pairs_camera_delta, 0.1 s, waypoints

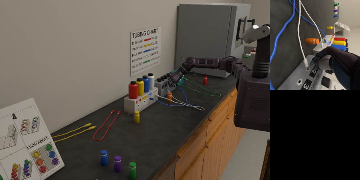R 237 -31 1726, -46 54 70, -55 44 -71, 0, tips 13 57 94, 20 42 104, 4 34 101, -8 36 48, -18 35 44. Base. Camera 653, 1 -94 -35

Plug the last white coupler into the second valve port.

position x=+0 y=+2 z=-1 rotation rx=+0.5 ry=+1.2 rz=+2.2 thumb thumb_x=+0 thumb_y=-25 thumb_z=+9 index index_x=+0 index_y=+8 index_z=+1 middle middle_x=+1 middle_y=+15 middle_z=+3 ring ring_x=+0 ring_y=-1 ring_z=+2 little little_x=+0 little_y=-1 little_z=+2 | base forward=+0 left=+0 turn_left=+0.0
